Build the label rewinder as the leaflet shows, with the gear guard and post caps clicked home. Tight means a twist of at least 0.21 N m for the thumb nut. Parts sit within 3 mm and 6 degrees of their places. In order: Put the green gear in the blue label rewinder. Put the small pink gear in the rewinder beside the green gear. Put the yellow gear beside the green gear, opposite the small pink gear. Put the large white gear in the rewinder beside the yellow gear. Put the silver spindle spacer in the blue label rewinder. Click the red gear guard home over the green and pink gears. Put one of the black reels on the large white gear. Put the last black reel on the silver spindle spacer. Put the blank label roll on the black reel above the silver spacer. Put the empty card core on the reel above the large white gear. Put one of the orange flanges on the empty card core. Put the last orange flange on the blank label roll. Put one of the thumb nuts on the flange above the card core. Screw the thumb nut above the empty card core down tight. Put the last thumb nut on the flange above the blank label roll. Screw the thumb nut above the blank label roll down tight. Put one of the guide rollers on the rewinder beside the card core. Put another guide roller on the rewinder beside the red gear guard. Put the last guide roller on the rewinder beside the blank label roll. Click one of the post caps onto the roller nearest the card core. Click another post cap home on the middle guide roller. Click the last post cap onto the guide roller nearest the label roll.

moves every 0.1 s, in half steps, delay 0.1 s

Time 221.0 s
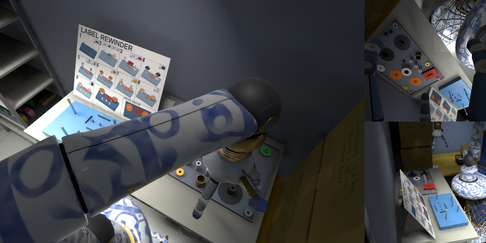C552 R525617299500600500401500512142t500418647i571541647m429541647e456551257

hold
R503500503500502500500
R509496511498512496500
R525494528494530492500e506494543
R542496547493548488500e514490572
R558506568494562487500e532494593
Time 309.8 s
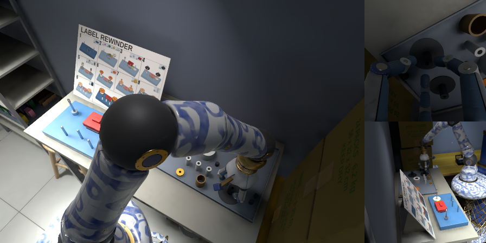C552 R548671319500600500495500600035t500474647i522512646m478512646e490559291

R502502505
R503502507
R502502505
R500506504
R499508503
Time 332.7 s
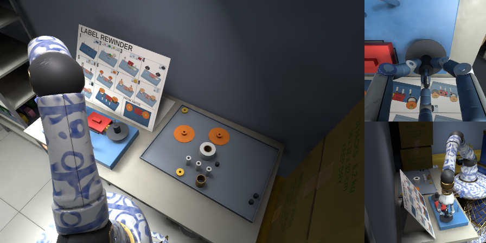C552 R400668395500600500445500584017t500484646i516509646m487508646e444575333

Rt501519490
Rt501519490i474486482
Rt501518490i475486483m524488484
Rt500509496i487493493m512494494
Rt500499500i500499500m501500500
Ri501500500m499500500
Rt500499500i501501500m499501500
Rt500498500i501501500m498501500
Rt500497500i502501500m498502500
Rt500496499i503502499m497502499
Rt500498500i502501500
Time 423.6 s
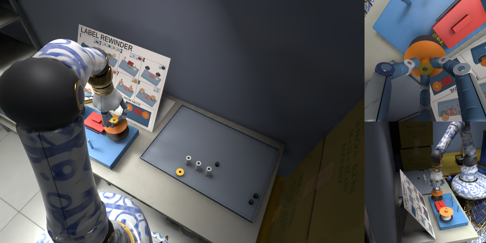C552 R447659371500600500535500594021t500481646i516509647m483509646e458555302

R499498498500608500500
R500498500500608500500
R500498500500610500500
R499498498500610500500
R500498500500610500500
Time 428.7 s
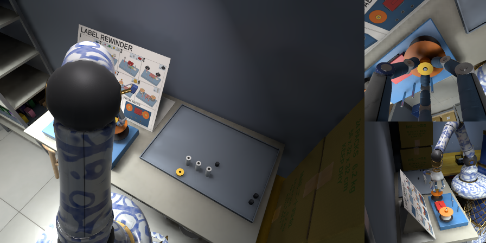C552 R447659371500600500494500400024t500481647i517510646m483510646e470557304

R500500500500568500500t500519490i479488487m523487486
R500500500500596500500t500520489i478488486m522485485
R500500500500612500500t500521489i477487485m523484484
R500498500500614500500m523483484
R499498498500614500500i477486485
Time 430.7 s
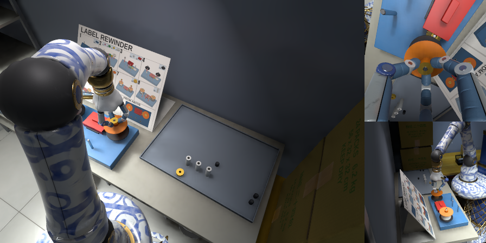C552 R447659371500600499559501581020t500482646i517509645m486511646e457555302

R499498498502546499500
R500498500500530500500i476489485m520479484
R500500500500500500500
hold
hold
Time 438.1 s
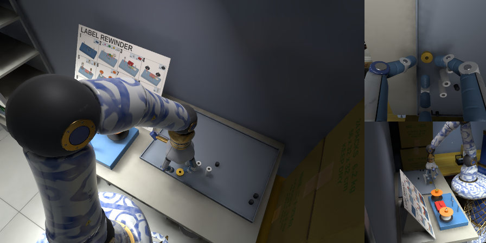C552 R505675336499600500584501554036t500474646i523513646m478513646e468553295

R502516499
hold
R500500500
hold
hold
R503502501
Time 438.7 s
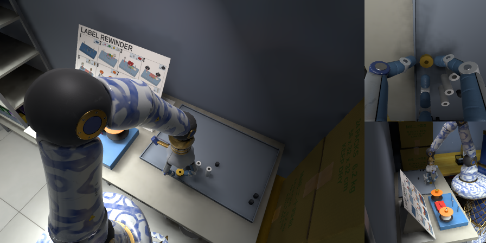C552 R505678336500600500584500554036t500474646i523513646m478513646e469554296

R505504502
R505506502
R503508501
R500508500
R500508500
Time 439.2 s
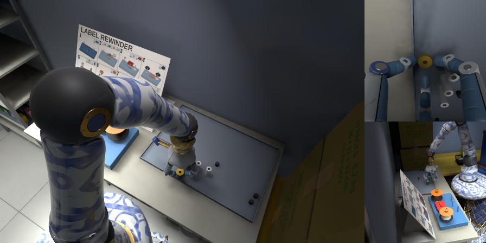C552 R506680336500600500584500554036t500474646i523513646m478513646e470555298

R500508500
R500506500
R500504500
hold
hold
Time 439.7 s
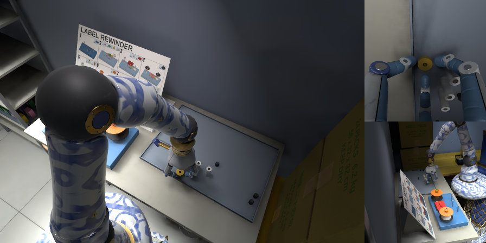C552 R506681336500600500584500554036t500474646i523513646m478513646e470555299

Rt500502500i498499500m501499500
Rt500505500i496498500m503498500
hold
Rt500505500i496498500m503498500
Rt500505500i496497500m503498500
Rt500505500i496497500m503498500
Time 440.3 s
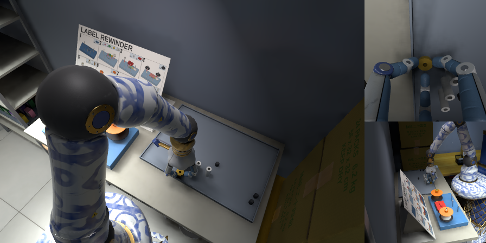C552 R506681336500600500584500554025t500481646i518510647m481511646e470555299

Rt500505500i496497500m503498500
Rt500505500i496498500m503498500
Rt500505500i496498500m503498500
Rt500505500i495498500m504498500
Rt500505500i495497500
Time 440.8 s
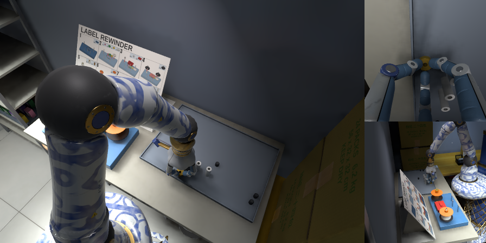C552 R506681336500600500584500554014t500487647i513508647m486508646e470555299

Rt500500499i499500500m504498501
Rt500500499m504498500
Rt500504498i496497498m501499499
Rt500508498i491495496m505497496
hold
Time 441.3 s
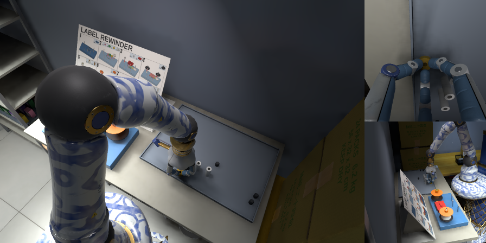C552 R506681336500600500584500554012t500487647i513508648m487507647e470555299

hold
R502502504
R505502507
R506502508
R507502510
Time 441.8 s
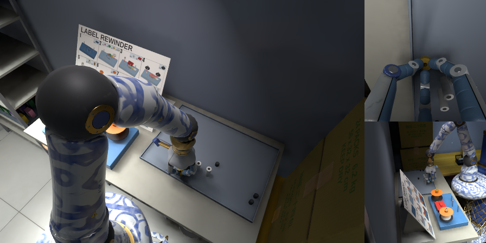C552 R506681337500600500584500554012t500488648i512508648m487507647e470555300

R507502510
R506502508
R503502507
R504502509
R506502508
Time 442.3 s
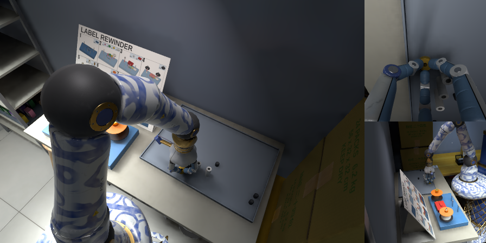C552 R507681339500600500584500554012t500488648i512508648m486507647e471556301

R506502508t500506497i492495496
Rt500502498i497497497m502499498
Rt500493499i504502499m496503500
R501502502t500487499i510505499m492506500
Rt500486500i511506500m491506501
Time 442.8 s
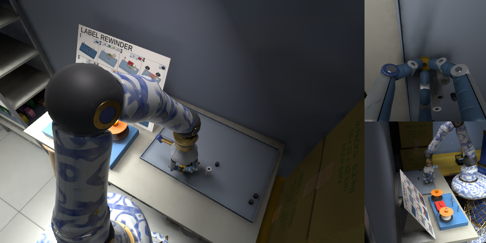C552 R508681340500600500584500554020t500482647i515509646m484509646e472556302

Rt500492500i508504500
R500500500500498500500
hold
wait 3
R499502498
R499506498
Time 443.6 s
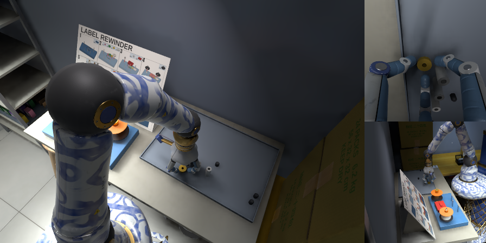C552 R508681340500600500584500555036t500474647i522513646m477513647e472556302

R499508498
R500508500t500505500i496498500m505497500
R500508500
Rt500505500i496498500m505497500
R500502500t500505500i496498500m505497500
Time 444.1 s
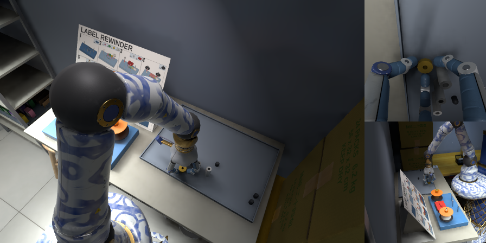C552 R508684339500600500584500555028t500478647i520511647m481511647e472557303

Rt500505500i496498500m505497500
Rt500501500i496497500m501499500
Rt500503499i497498499m505497498
R500502500t500507497i492495496m510494495
Rt500511495i488493493m515492492
Rt500512495i487492493m515492492
Rt500511495
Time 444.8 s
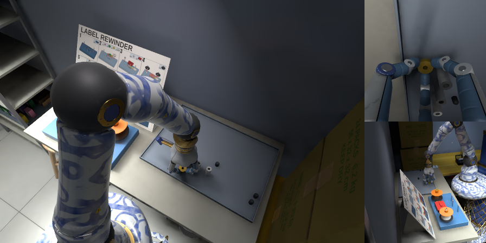C552 R508684339500600500584500555022t500481647i516510646m484509647e472557304

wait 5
R501502502
hold
hold
R500488500
R498470501
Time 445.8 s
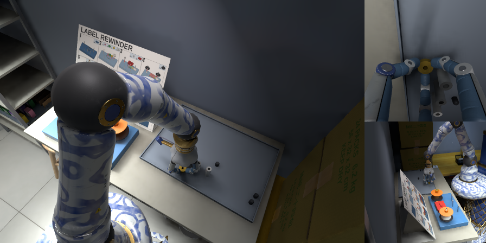C552 R508683340500600500584500555021t500482647i516510646m484509646e472557303

R491442504500494500500
R480422509500486500500
R462412519500470500500
R445414529500454500500
R429424538498438501500
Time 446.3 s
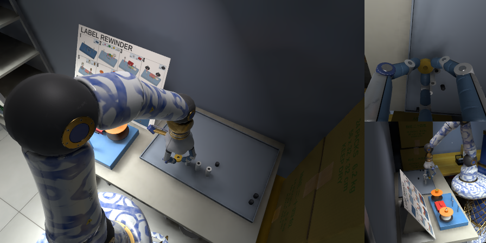C552 R501664343500600501571499571021t500482647i516510646m484510646e464552289

R416440543498426501500i487492493m513491493
R407454547498414501500
R404464549500406500500
R403474552500402500500
R403480552499400503500
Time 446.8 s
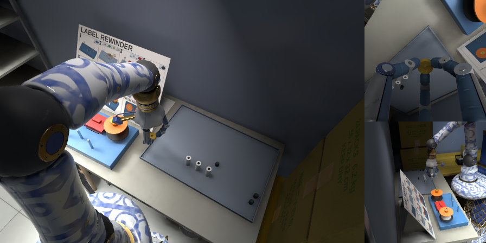C552 R477652355501600500500500600021t500482647i516510646m484509646e459551285

R404488549499398503500
R405492548501396502500
R407496547500398500500
R407498547500398500500
R408500549501398502500
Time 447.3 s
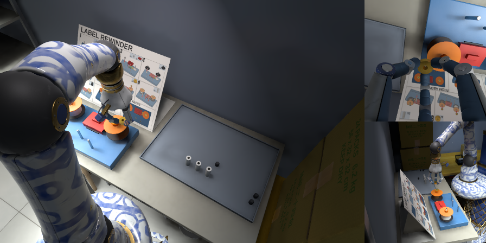C552 R452650368501600500419501559021t500482647i516510646m484509646e456552295

R407500547501398502500
R405500548500398500500
R405500548500398500500
R404500549501398502500
R403500552501400502500
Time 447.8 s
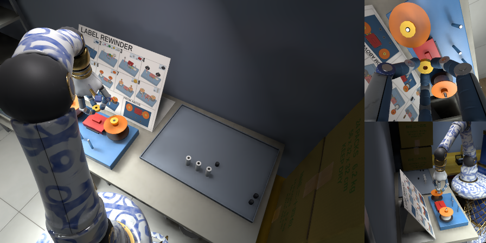C552 R427650381501600499405500469021t500482647i516510646m484509646e452558310

R401502552503404501500t500511495m513493494
R404502551503410501500
R415506544501424502500
R430510535500440500500
R454514525502462499500
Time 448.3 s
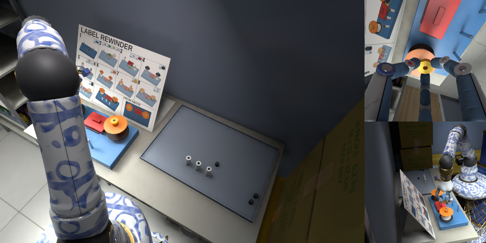C552 R403651393500600499452499412021t500482647i516510646m484509647e445569326

R475514513503480501500
R491508504
R498502501
hold
hold
hold
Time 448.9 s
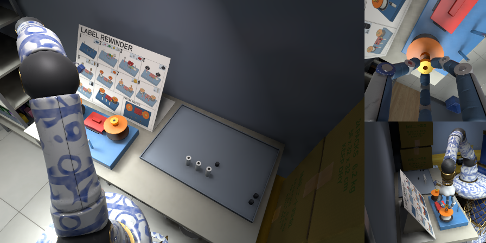C552 R400653395500600500460500408021t500482647i516510646m484509647e444571329

R500502500
R500506500
R500508500
R500508500
R500508500
R500508500
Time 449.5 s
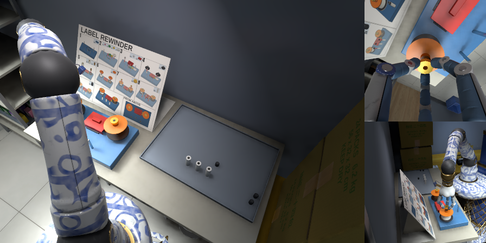C552 R400655395500600500460500408021t500482647i516510646m484509647e444572329

R500508500i488491493
R500508500
R500508500
R500506500
hold
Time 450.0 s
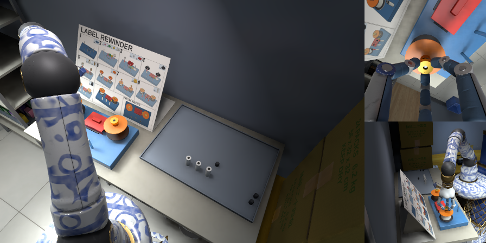C552 R399657395500600500460500408021t500482646i517509646m484509647e444572330

hold
R500502500500514500500t500512494i485490491m515491492
R500502500500536500500t500513494
R500502500500568500500i484490491m515490492
R502502499500596500500
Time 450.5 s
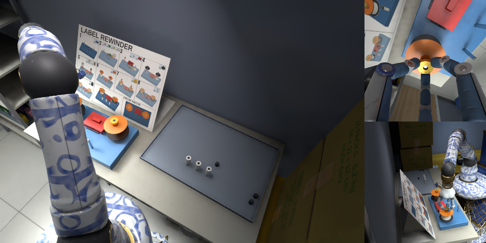C552 R399657395500600500437500422021t500482646i517509646m485509646e442572329

R502502499500610500500
R500502500501612502500
R500500500501612502500
R499500498500612500500
R499500498500614500500
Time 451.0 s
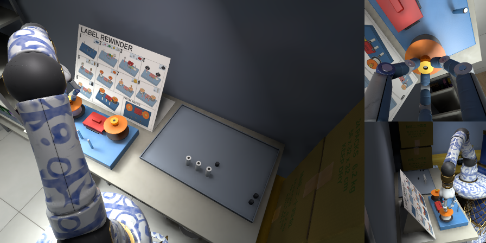C552 R400657395500600500401500512021t500482646i517509646m484509646e437571326

R499500498501614502500
R499500498501612502500
R497500499500612500500i484492491
R497500499500612500500
R497500499501612502500
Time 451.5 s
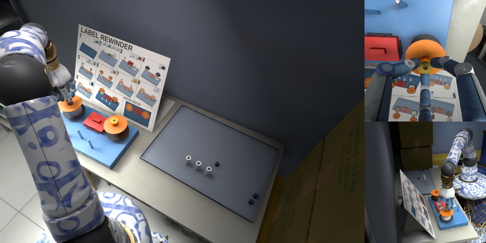C552 R400657395501600500459500591021t500482646i516509646m484509647e432571324

R497500499501612502500
R498500501501612502500e474502490
R496500502501612502500
R496500500501612502500
R496498502501612502500
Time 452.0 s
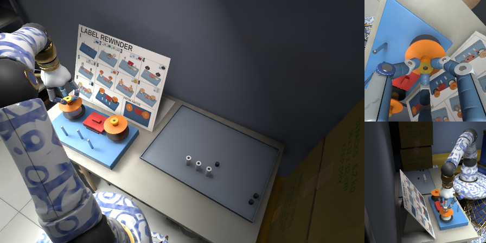C552 R400657394500600500557500582021t500482646i516510646m483509647e426571321

R496498502500612500500
R496498502500612500500
R498498501503612501500
R498498501503612501500
R498498501501612502500
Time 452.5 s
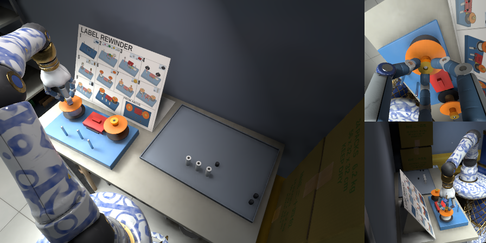C552 R400657394500600500600500493021t500482646i516510646m484509647e421572319

R498498501500612500500
R498498501500608500500t500509496i488492494m512492494
R498498501502582499500t500503499i496497498m504497498
R498500501502548499500t500499500i500501500m499500500
R500500500500510500500t500499500i500501500m498501500
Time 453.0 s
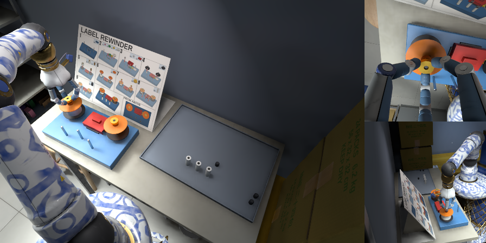C552 R400658395500600500564500424023t500482646i519511647m484510647e416574318

R500502500500474500500t500498500i500501500m498501500
R502502499500436500500t500497500i500501499m497501500
R500500500500406500500t500494500i504502500m495503500
R501500502500394500500i505502500
R500500500500392500500m497502500e516496506
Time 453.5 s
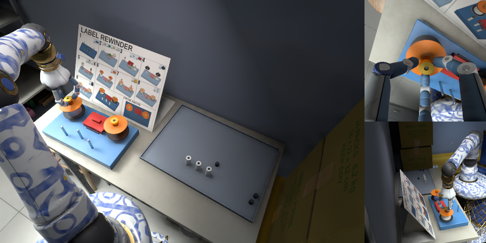C552 R400658395500600500596500474033t500476646i522513646m479512647e420573319

R502500499500390500500i501500500
R502498499499390498500t500499500i499499500
R500498500499392498500
R500500500500392500500
R502500499500392500500
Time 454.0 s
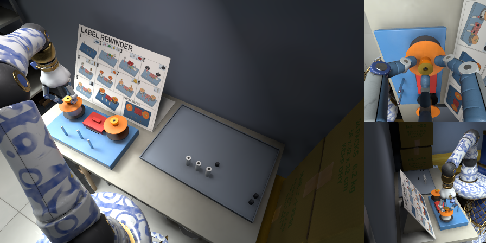C552 R399658395500600500574500567036t500475646i522513647m478513647e425572321

R503500501500392500500
R500500500500392500500
R500500500499390498500
R500500500499390498500
R500500500499392498500
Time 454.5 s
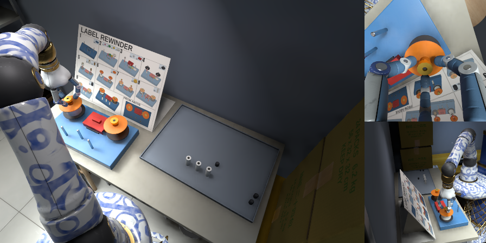C552 R399658395500600501483499599035t500475646i522513647m478513647e431571323

R502500499500392500500
R502500499498392501500
R501500502497392499500
R498500501499392498500
R500500500500390500500
